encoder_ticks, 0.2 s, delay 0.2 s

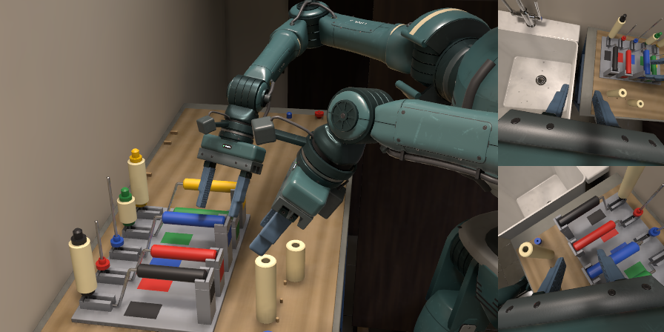R joints 91 70 -101 117 -99 49 10, 478 -235 173, 42 35 -84, 64 -76 0, 58. L joints 122 39 -110 109 -85 56 36, 506 84 323, 44 -31 -84, -58 -82 0, 44. Torso joints 481. Base. Camera 758 752 807, -29 -83 -48, -94 34 -2
3085,2840,903,3378,916,2602,2160,58,3439,2491,792,3288,1084,2680,2452,44,481,0,0,2048

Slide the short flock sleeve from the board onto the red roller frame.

3063,2897,912,3448,1030,2607,1915,58,3439,2491,792,3287,1084,2680,2452,44,481,0,0,2048
